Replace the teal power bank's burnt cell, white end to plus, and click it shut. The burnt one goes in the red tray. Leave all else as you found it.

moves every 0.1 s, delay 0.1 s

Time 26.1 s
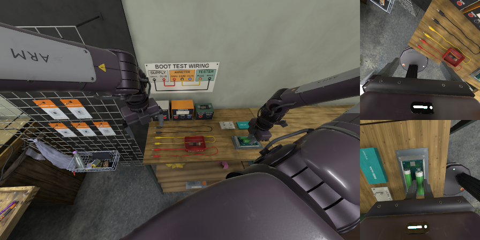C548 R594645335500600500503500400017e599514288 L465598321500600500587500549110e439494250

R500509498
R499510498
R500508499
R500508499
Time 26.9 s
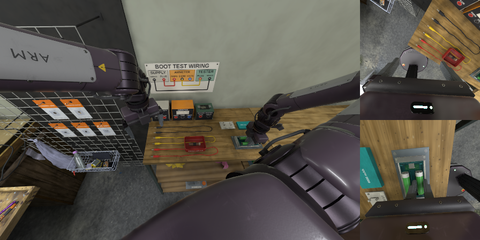C548 R594651335501600500503500400017e601519291 L465598321500600500587500549110e439494250

R500500500
hold
hold
hold
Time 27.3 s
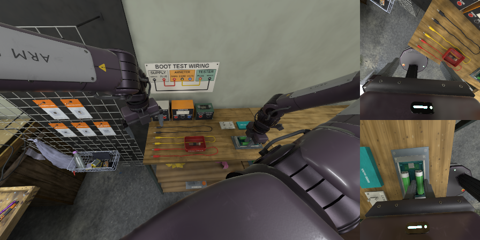C548 R594651335500600500503500400021e601519292 L465598321500600500587500549110e439494251

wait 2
R500492499
R500483500501500500540
R500476502501500500540
R502474506500500500540
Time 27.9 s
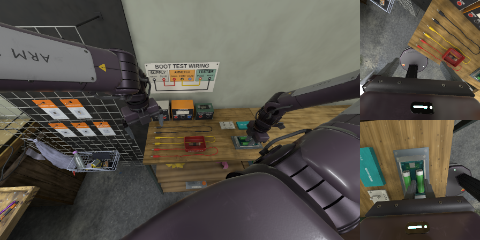C548 R594648335500600500503500400022e600516290 L465598321500600500587500549110e439494250

R505479519500500500540
R510487532500500500540
R512495541499500500531e498516522
R513499545
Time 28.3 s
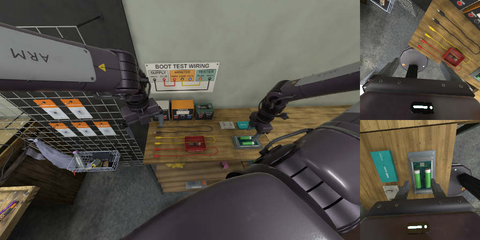C548 R596639342500600500503500400056e599514290 L465598321500600500587500549110e440494251

R513500544
R512499541
R509501529
R505504517
